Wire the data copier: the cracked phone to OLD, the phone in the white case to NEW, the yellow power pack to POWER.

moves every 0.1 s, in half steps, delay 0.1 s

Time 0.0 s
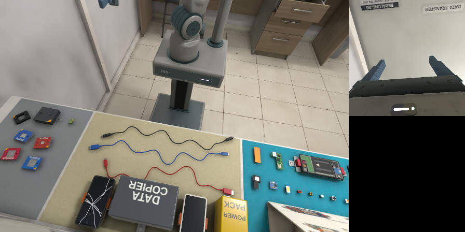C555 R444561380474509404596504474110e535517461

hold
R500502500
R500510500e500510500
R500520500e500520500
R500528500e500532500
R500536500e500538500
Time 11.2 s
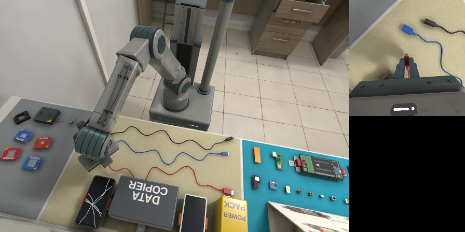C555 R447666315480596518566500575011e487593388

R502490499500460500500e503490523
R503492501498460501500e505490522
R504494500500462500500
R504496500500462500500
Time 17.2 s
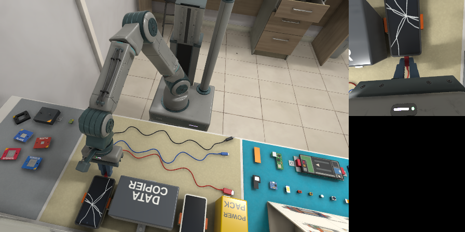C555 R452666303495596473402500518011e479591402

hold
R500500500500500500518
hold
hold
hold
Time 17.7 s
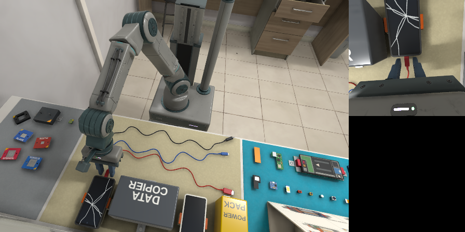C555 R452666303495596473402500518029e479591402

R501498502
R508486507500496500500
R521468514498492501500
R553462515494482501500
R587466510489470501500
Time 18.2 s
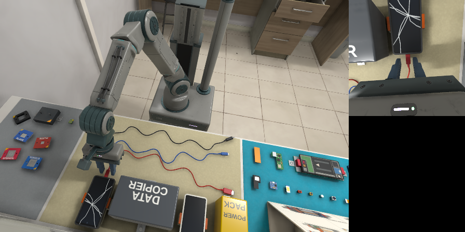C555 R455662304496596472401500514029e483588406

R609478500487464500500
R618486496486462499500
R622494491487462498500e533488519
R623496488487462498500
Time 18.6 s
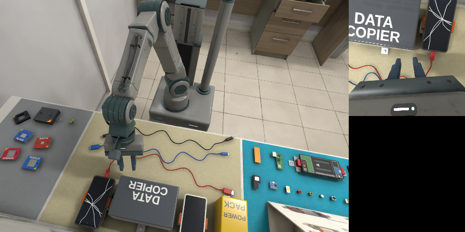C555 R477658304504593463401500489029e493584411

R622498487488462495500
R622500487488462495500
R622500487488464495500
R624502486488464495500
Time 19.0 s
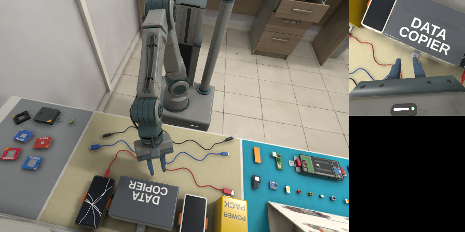C555 R502658301517589457407500463029e496584412

R624500486489464492500
R623502484488462490500e467514468
R621502485488462490500e462518459
R624504486488462490500e465522448
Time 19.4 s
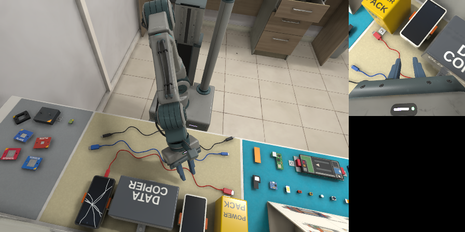C555 R528658298532584457420500441029e491586406

R620504488490462490500e470526439
R616506488492462489500e470532432
R588510491493468490500e473532437
R561512495494476492500
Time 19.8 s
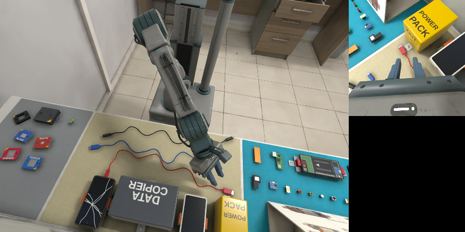C555 R552659295549579462438500421029e486592393

R529508498495486496500
hold
R500500500
hold
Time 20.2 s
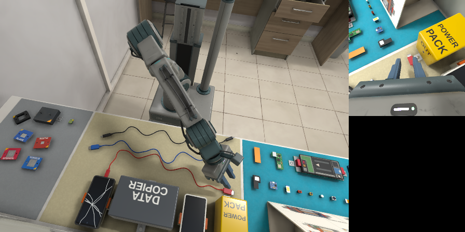C555 R557661295554577465445500416029e484594390

hold
R502508492
R504520482
R506534477500502500500
R505540479
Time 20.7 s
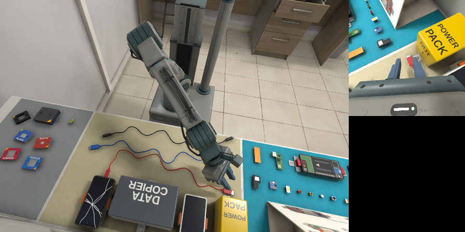C555 R558664292553577464445500417029e484595386

R506538486
R502532490
R501524497
R500518500
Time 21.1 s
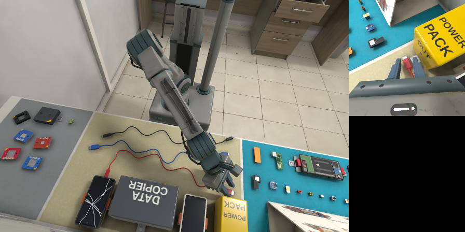C555 R559671290553577464444500417029e484598382

R501512502
R501506502
R504502507
R508500511
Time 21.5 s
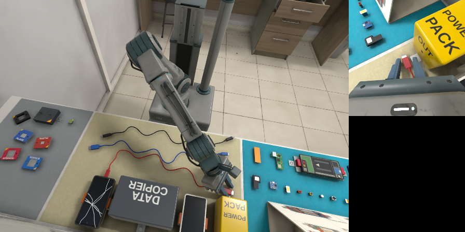C555 R559673290553577464444500417029e484598381

R511500517
R511502517
R509508516
R508510514
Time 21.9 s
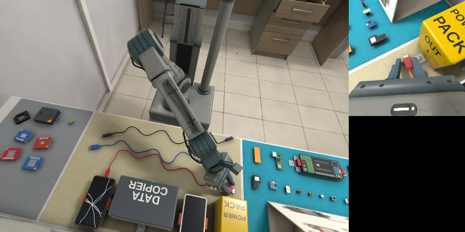C555 R561673293553577464444499417029e485596383

R507512512502500499500
hold
hold
R501502502503488501500
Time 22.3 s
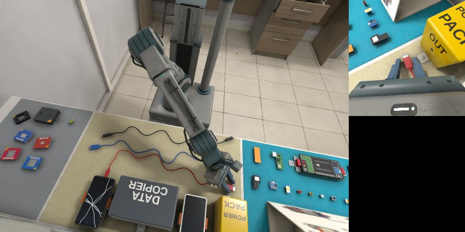C555 R561674294553576463444499417029e485596384

R498498501503476501500
R496500497502468499500
R497502499502470499500
R500504500502480499500
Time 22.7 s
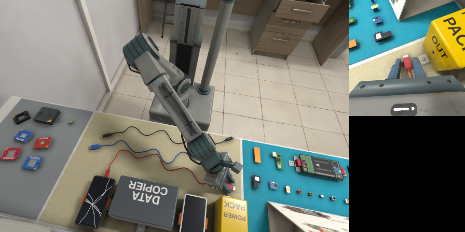C555 R561674294558577473458500409029e478603378

hold
hold
R499500503500496500471
R500500504500490500500
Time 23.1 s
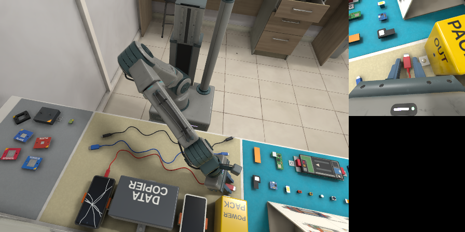C555 R561675294560577477464500407029e477604376

hold
R501498502
hold
hold
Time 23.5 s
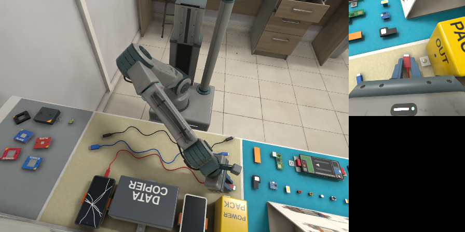C555 R561674295561577480468500405017e476605376

hold
R500500500
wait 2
R498484501500508500500
R494468501500518500500
R482458505498530501500
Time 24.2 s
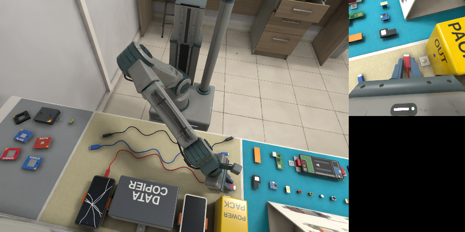C555 R561671295560577476462500407017e477602379

R472462506500536500500
R461468507500540500500
R455476508501540502500
R448484510501540502500
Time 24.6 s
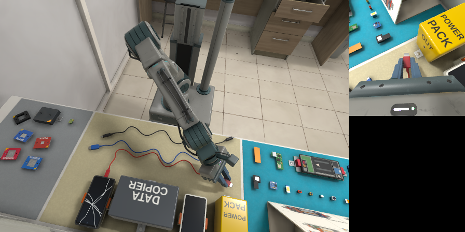C555 R554664296551577461439500421017e484592393

R445488511501540502500
R440494512500540500500
R439496512500542500500
R436498512501542502500
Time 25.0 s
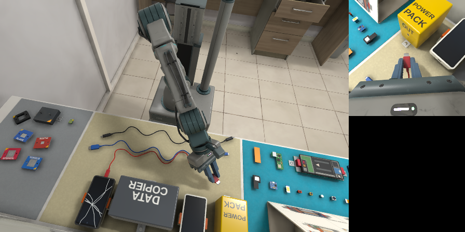C555 R542662299538577448419500441017e493585407

R436498512501540502500
R436500512503540501500
R433504511502540499500e551488536
R436506512501540502500e533492528
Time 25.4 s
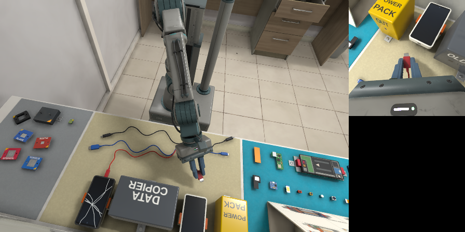C555 R529662301522577441406501467017e505581416

R435508510501540502500e519496522
R438506508500540500500
R441508504500542500500
R444508501500542500500
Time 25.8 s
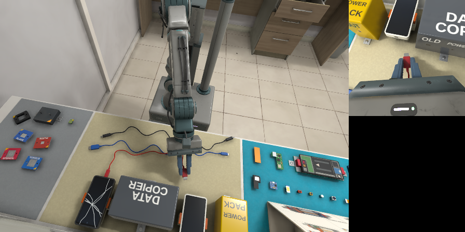C555 R516663303504577437400500494017e509581420

R450510495503540501500
R459510488503532501500
R473508483500524500500
R486506487500514500500
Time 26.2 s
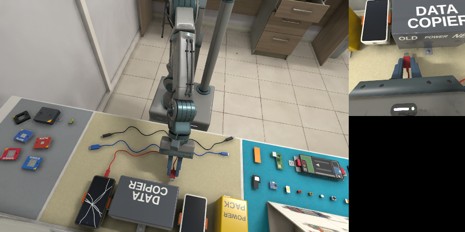C555 R508665301489578439402500517017e516581416

hold
hold
hold
R498490492496498500500
R498482483494496501500
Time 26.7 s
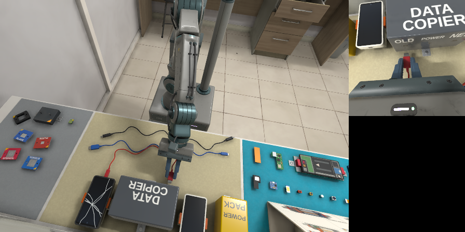C555 R507665301488578439402500520017e518581415

R497484481496496500500
R498494483
R497500486
R498500488
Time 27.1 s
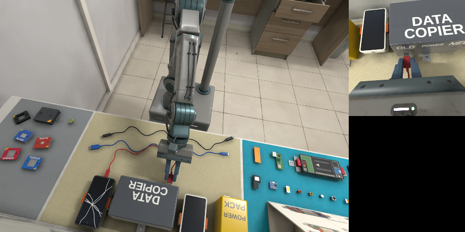C555 R507663297489576437402500518017e520581413

R496500488
R497500486498500501500
R497500481496500500500
R494500476494500501500
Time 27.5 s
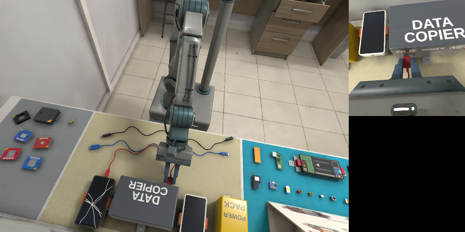C555 R506663295489576437402500518017e523582411

R494500472492500502500
R495500469490500503500
R494500467
hold
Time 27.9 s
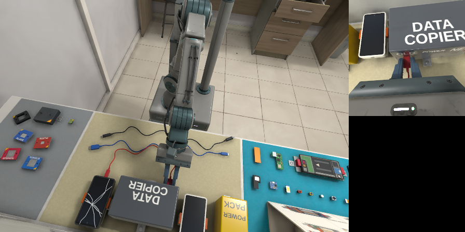C555 R506663294488576436402500518017e524582410

hold
R498500488496498500500
R501500502500498500500
R501500506502498499500
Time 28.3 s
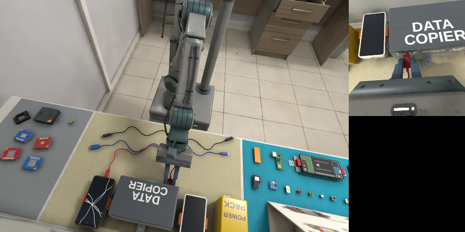C555 R506663294489576436402500518017e523582411

hold
R499500503
hold
R499500503501502502512
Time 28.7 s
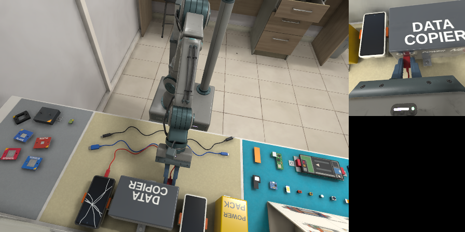C555 R506663294489576436402501517017e523582411

hold
hold
hold
R499496503
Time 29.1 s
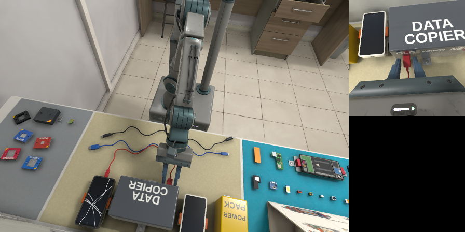C555 R506663295488576437402500518029e523582411

R497482511500502500500
R488468520500508500500
R468468533502520499500
R445474541502530499500e432496539
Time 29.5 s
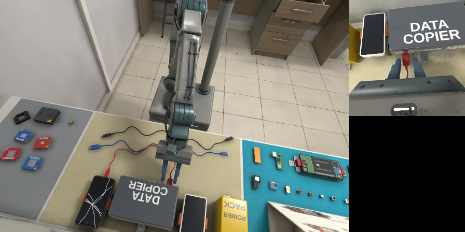C555 R505659297486577437402500522029e516581417

R426484544500536500500e444498535
R419490543498540501500
R418500542500540500500
R414502539500538500500
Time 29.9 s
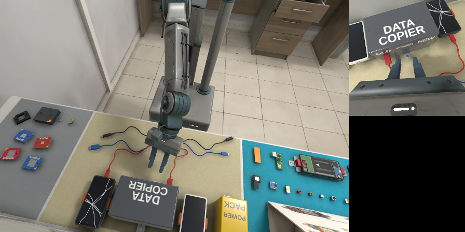C555 R490656306471577443411501546029e507581423

R412502538503538501500
R410502539503538501500
R412504538500538500500e511500499
R410504539500538500500
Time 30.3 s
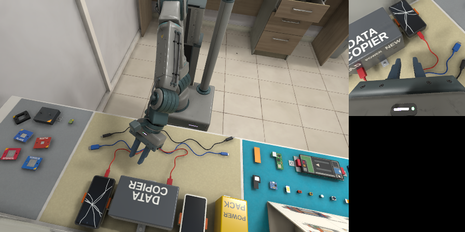C555 R472656314457577453426500567029e506581424

R410506539500538500500
R411506537500538500500
R412506538500538500500
R413506537503538501500
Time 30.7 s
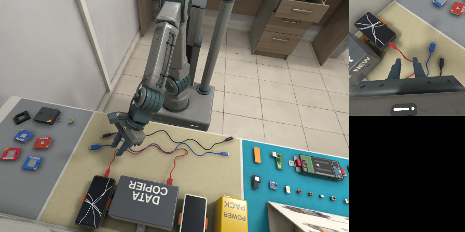C555 R454657323447577466447501585029e510581420

R416508538502538499500
R423512534500538500500e545508435
R442514527500532500500
R462514518501522502500
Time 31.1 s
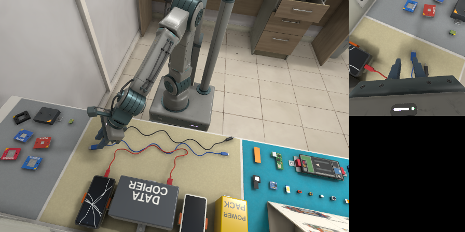C555 R437659330440578481471500596029e518582408

R484508509500512500500
hold
R500500500500500500500
hold
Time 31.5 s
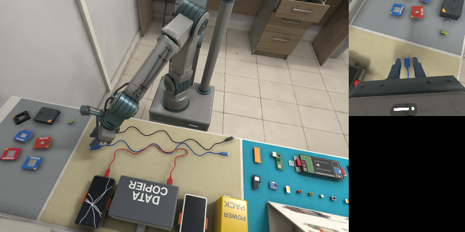C555 R434661332439578486479500598029e520583404

R499502498
R492514498
R486528496500502500500
R485538497
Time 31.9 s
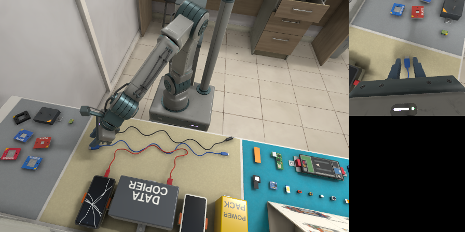C555 R433663331439578486478500598029e521584401

R485542497
R490546498
R495546498
R497534499
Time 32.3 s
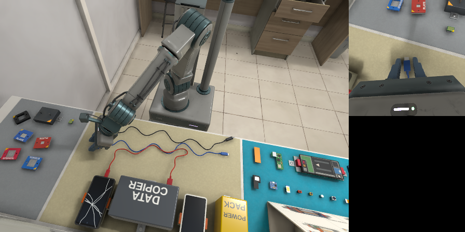C555 R431671331438578487479500598029e523587393

R498520501
R498520501
hold
hold
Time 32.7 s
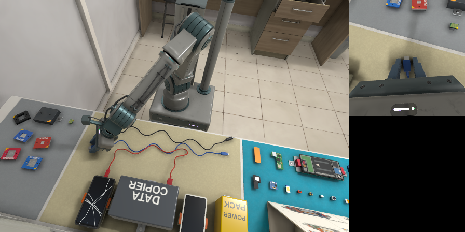C555 R431673331438577486479501598028e524587392

R508510502e495498507
R518502504e498494517
R520500503e500494516
hold
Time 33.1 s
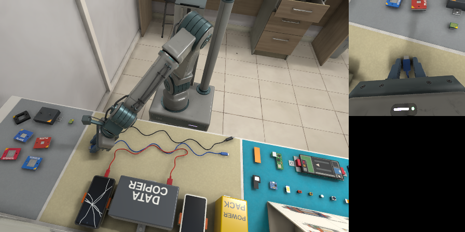C555 R432673331438577487479500598029e524586394

hold
hold
R501500502500502500471
hold
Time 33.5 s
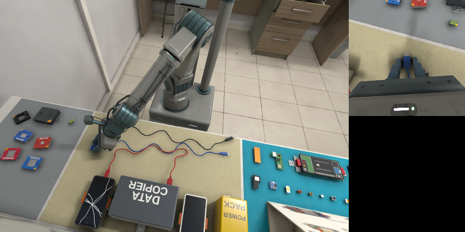C555 R433673331438578487479500598017e524586394

hold
hold
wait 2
R504480498500490500500
R511462494500480500500
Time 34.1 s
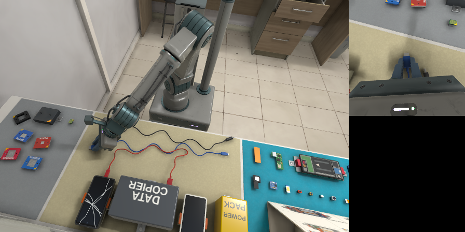C555 R433673331438578487479500598017e523586396

R522452490500470500500
R535456481500462500500
R547464477500458500500
R553474476500458500500
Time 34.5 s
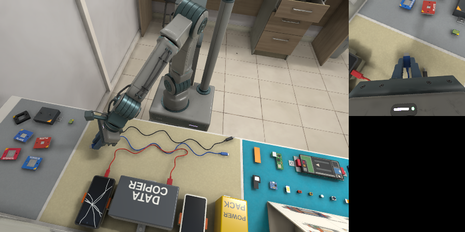C555 R438663328443577473458500591017e516581412

R561484474500458500500
R565490472500458500500e458500552
R566494471499458498500
R567496469500458500500
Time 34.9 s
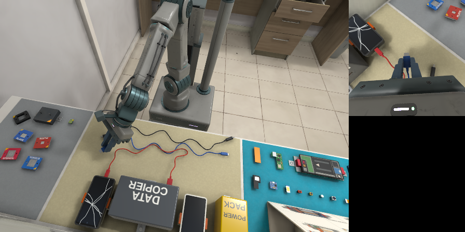C555 R451660323453577458433500574017e507581424

R568500466499458498500
R568502466500458500500
R566504467502460499500
R562504467500460500500
